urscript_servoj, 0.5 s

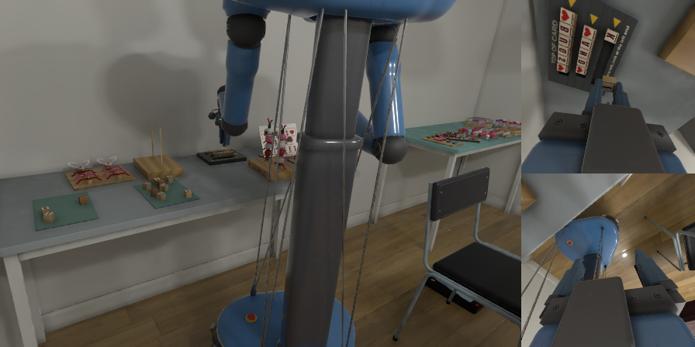R joints 0 -35 142 0 -107 0, 220 -216 93, 0 0 -100, 0 -100 0, 94. L joints -1 23 87 0 -110 -60, 566 209 104, 0 0 -100, -87 -49 0, 23. Torso joints 692. Base. Camera -983 403 512, 91 -22 -34, -22 -97 6
servoj([0.0013, -0.6031, 2.4774, 0.0011, -1.8724, -0.0007]) # right
rq_move(0) # right
servoj([-0.0132, 0.3978, 1.5123, -0.0013, -1.9133, -1.0416]) # left
rq_move(192) # left
set_torso([0.692])
set_base([0.000, 0.000, 0.0000])

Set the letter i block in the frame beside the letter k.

servoj([-0.0766, 0.4867, 1.2453, 0.0037, -1.7335, -1.1500]) # left
rq_move(208) # left
set_base([0.000, 0.000, -0.0002])
